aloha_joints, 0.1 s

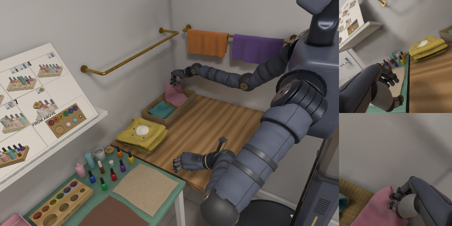R joints 40 11 5 53 4 -34 5, 771 -366 123, 39 -3 -92, 89 -23 39, 0, tips 20 36 125, 22 52 126, 3 45 124, -12 47 122, -27 49 109. L joints 35 56 -95 124 -32 -77 117, 426 207 78, 45 -7 -89, -88 -23 -42, 32, tips 15 -24 124, 21 -70 126, 4 -70 125, -13 -71 122, -28 -73 109. Torso joints 795. Base. Camera 95 819 858, 43 -70 -58, -88 -47 -8
[0.612, 0.982, -1.653, 2.156, -0.560, -1.340, 2.047, 0.33, 0.015, -0.024, 0.124, 0.021, -0.070, 0.126, 0.004, -0.070, 0.125, -0.013, -0.071, 0.122, -0.028, -0.073, 0.109, 0.699, 0.197, 0.082, 0.920, 0.078, -0.591, 0.090, 0.00, 0.020, 0.036, 0.125, 0.022, 0.052, 0.126, 0.003, 0.045, 0.124, -0.012, 0.047, 0.122, -0.027, 0.049, 0.109, 0.795, 0.000, 0.000, 0.000]

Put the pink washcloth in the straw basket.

[0.612, 0.982, -1.653, 2.156, -0.560, -1.339, 2.047, 0.33, 0.015, -0.023, 0.125, 0.021, -0.071, 0.126, 0.004, -0.071, 0.126, -0.013, -0.070, 0.121, -0.028, -0.073, 0.109, 0.662, 0.176, 0.102, 0.918, 0.018, -0.478, 0.125, 0.00, 0.022, 0.079, 0.100, 0.018, 0.024, 0.112, 0.006, 0.036, 0.119, -0.012, 0.047, 0.122, -0.028, 0.049, 0.109, 0.795, 0.000, 0.000, 0.000]
